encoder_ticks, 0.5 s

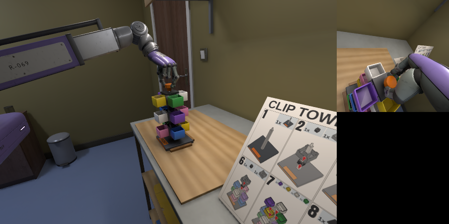R joints -9 101 111 -32 -83 62, 701 16 272, 0 1 -100, 59 -81 -1, 24, tips 15 26 122, 25 64 123, 7 66 123, -8 28 65, -17 31 57. Torso joints 702. Base. Camera 451 -602 395, 33 88 -34, 92 -39 -10
1944,3198,111,1686,1099,2751,24,15,26,122,25,64,123,7,66,123,-8,28,65,-17,31,57,702,0,0,2048

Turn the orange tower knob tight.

1929,3178,209,1647,746,3275,9,15,29,121,24,62,123,7,64,123,-8,28,65,-16,31,57,702,0,0,2048
